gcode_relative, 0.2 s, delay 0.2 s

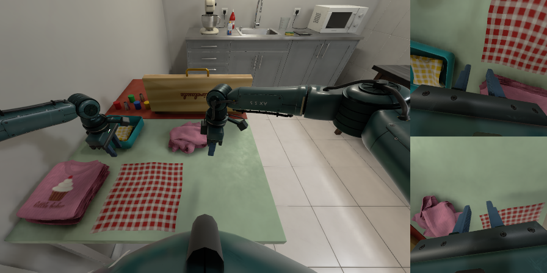R 508 -22 917, 0 10 -100, -100 1 0, 34. L 525 343 893, 11 -1 -99, -99 3 -11, 35. Base. Head 0 43. Camera 112 0 1346, 73 0 -68, 0 -100 0

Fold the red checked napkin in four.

T1 G91 G1 X1.6 Y22.4 Z-7.1 A0.8 B0.2 C0.0 S34.4
T2 G91 G1 X-2.6 Y-2.0 Z-9.3 A0.1 B2.5 C0.6 S34.5
